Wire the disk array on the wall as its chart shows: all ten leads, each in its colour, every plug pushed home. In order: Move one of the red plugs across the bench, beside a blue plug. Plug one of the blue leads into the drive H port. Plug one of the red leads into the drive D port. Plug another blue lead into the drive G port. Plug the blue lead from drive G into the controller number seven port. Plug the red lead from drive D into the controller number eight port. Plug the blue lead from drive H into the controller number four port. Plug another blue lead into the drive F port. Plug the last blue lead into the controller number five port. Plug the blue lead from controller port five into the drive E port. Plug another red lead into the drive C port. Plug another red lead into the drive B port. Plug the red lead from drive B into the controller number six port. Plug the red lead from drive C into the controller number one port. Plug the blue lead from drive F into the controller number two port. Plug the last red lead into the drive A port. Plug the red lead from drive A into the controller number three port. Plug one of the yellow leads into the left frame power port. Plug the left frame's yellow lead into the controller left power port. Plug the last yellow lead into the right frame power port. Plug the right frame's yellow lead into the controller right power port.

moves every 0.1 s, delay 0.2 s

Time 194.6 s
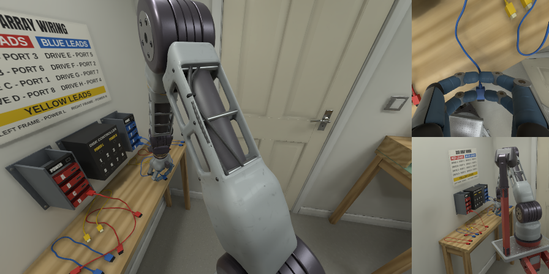C530 R444632384486598515565497576000t519491630i518505630m482514631r482486631e484495329

R479522497498507493500
R486519499499504496500
R491516500500502498500
R496511500500501499500
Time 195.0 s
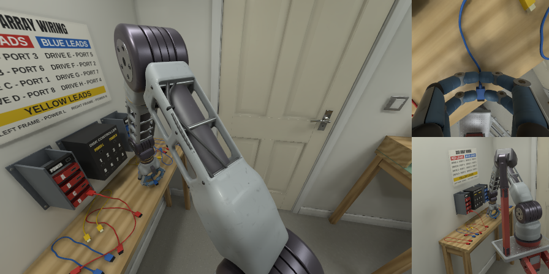C530 R435640383499599513573492568000t519491630i518505630m482514631r482486631e473504332

R498507500
hold
hold
hold
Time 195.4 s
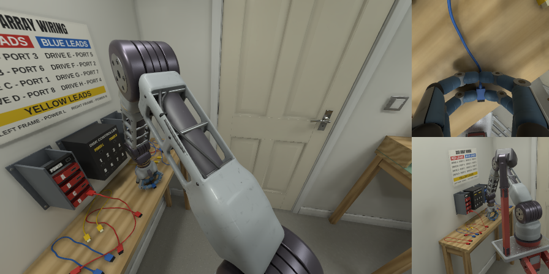C530 R433644383501599512574491567000t519491630i518505630m482514631r482487630e471506333

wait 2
Ri500499499m500497498r500502499
Rt500495501i500506501m500499499r500500499
Rt500489501i500514501m500502500r500497501
Rt500488501i500516501m500504500r500495501
Rt500493500i500511500
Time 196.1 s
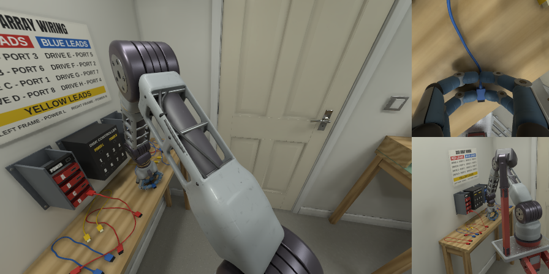C530 R433644383500599512574491567008t519486630i518510631m482515630r482486630e471506333

Rt500498500i500504500
Rt500501500
Ri500499500
hold
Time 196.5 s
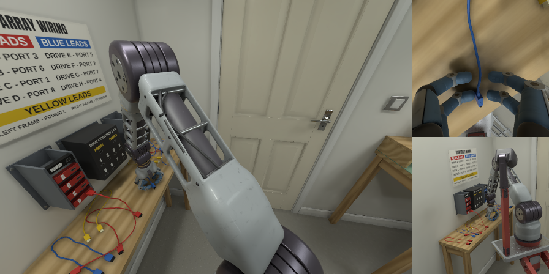C530 R433644383500599512574491567024t519480631i518520631m482518631r482482631e471506333

Ri500499500
Rt500501500
Ri500499500
Rt500501500i500499500
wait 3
R500499500
R500496500498500502500
R502492499496500504500
R506490495496498504500
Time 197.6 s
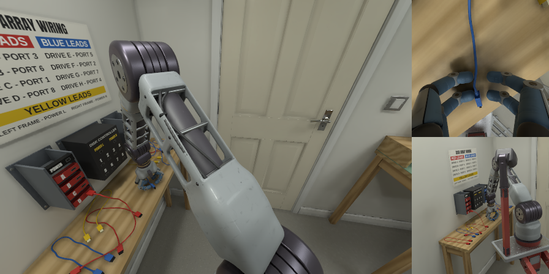C530 R433644383500599512574492567021t519482631i518518631m482518631r482482631e472506333

R509489490496496504500
R513491486497493502500
R517494483498492500500
R518496481499492499500
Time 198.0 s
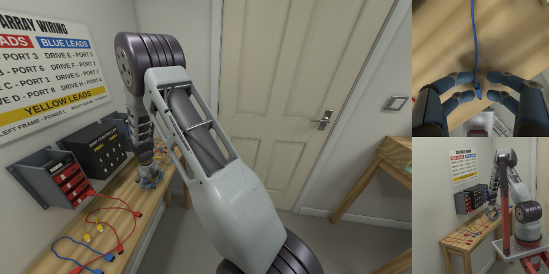C530 R435640380494600506571500570021t519482631i518518631m482518631r482482631e477501332

R518496482499492499500
R514497486499493499500
R509497491500496500500
R504499495500498500500
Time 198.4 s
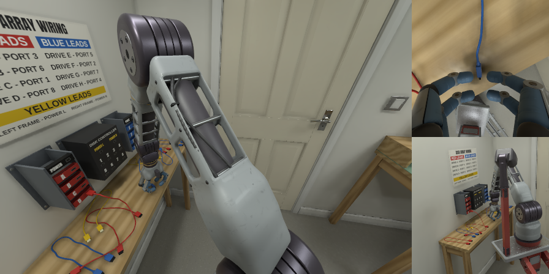C530 R443638372495600504562500579021t519482631i518518631m482518631r482482631e480497329

hold
hold
hold
hold
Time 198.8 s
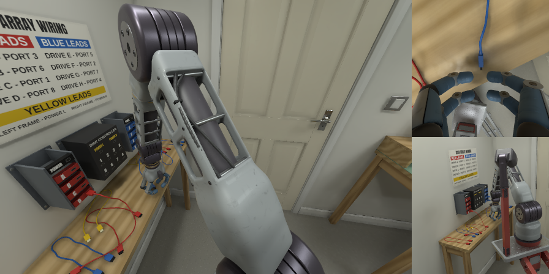C530 R444637371494600504560500580021t519482631i518518631m482518631r482482631e481496328

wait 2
R496501507497500502500t500503500i500496500m500496500r500504500
R492502515493500505500t500505500i500495500m500495500r500505500
R487505524489499508500
R483505528487499510500t500501499i500497498m500497498r500503498
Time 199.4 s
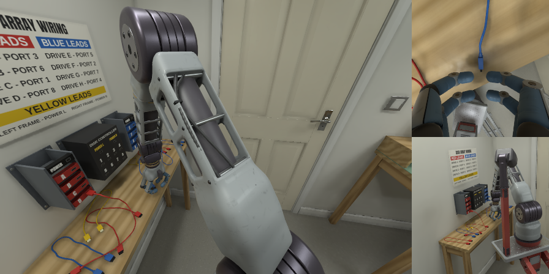C530 R443638374492600500560505580015t519484631i518515631m482516631r482485631e481498331

R483507527487499510500t500503498i500493496m500493496r500507496
R487507521489499508500t500501500i500499500m500499500r500501500
R492508512493499505500t500502499i500496499m500496499r500504499
R496508503t500499501i500503502m500503502r500497502
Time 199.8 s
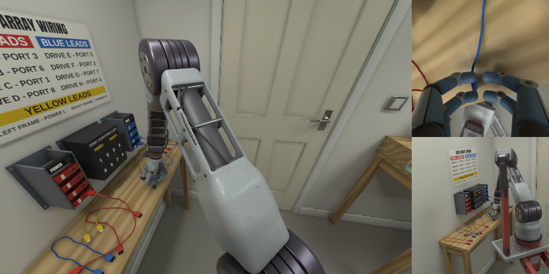C530 R436640384479596482557526578006t519488629i518510628m482510628r482490629e482508343

R498505498
R498502497
hold
R498500498
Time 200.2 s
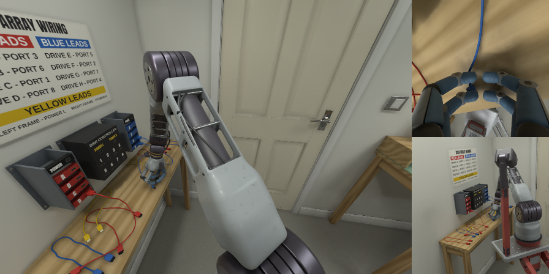C530 R435642384477595480556530577010t519487630i518512630m482513630r482488630e481510345

R498500498
R498500497
R499500497
R499500497
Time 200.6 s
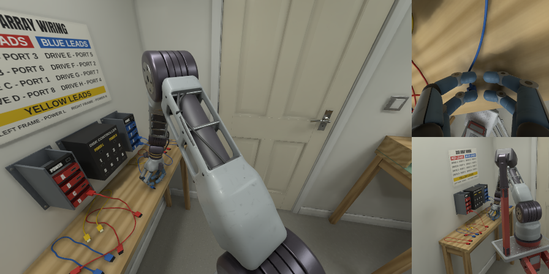C530 R434642383477595480556529577010t519487630i518513630m482513630r482487630e481510344

R498500498
R498500498500501500500
R498500498500502500500
R499500498
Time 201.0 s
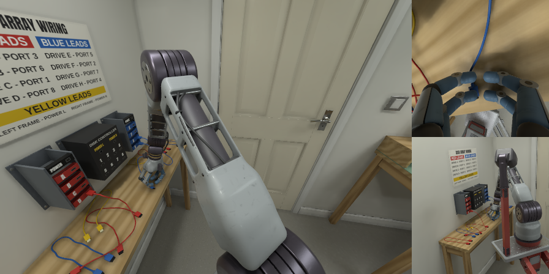C530 R433642382477595480556529577010t519487630i518513630m482513630r482487630e480510343

R498500498500502500500
R498500498500502500500
R498501497501502500500
R498501497501503499500
